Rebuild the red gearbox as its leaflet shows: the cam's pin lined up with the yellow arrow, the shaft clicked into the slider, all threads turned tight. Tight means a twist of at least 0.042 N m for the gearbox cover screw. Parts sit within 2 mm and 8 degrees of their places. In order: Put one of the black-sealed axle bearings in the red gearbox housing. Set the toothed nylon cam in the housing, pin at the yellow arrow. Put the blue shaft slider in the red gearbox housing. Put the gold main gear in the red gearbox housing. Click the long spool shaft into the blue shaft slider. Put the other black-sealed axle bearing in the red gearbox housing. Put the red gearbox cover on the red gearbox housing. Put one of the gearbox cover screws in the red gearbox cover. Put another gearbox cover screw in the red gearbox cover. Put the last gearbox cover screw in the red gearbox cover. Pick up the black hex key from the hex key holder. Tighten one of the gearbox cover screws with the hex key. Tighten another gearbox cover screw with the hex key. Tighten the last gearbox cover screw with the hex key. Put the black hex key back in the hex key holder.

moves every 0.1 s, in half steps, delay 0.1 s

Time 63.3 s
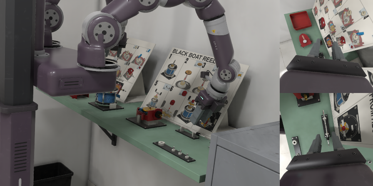C513 R558606618471587539580500560036e541496586 L474569722491571570599500513040e455466667

R498522499e516518504 Le500500500
R498532499
R500534500
R498532499
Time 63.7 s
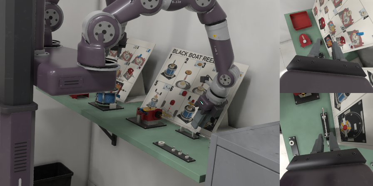C513 R558612618470587539580500560022e544501586 L474569722491571570599500513040e455466667

R498524499
R498516499
R498510499
hold
